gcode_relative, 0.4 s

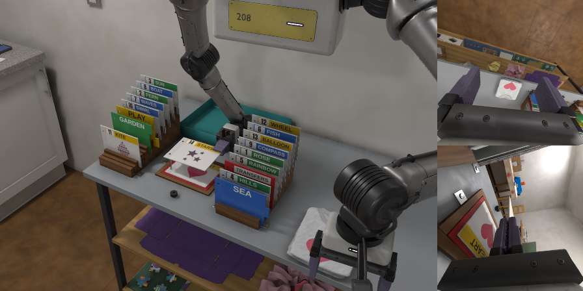R -77 -201 88, 99 -12 -7, 6 -4 100, 2. L 536 289 387, 0 0 -100, 0 -100 0, 94. Base. Camera 1016 275 943, -75 -33 -57, -40 92 0

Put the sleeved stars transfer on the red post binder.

T1 G91 G1 X2.1 Y-4.8 Z-6.1 A11.4 B-0.1 C-1.0 S0.1
